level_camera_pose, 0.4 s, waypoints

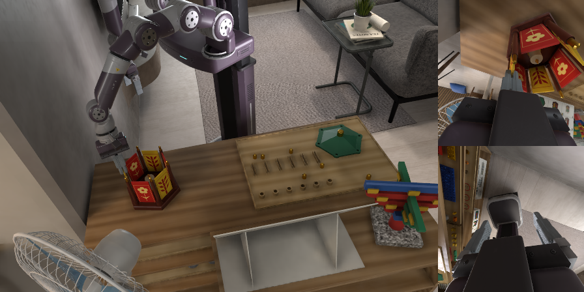R -466 826 1260, 0 100 0, -64 0 77, 94. L -415 832 772, 11 97 -23, 90 0 43, 3. Base. Camera 996, -7 70 71, 100 10 0
R384706565500600500436500577094 L396708443511597477590500543003 B500500500

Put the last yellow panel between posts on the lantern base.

R384706565500600500437499577094 L396708443512597477590500544000 B501500500
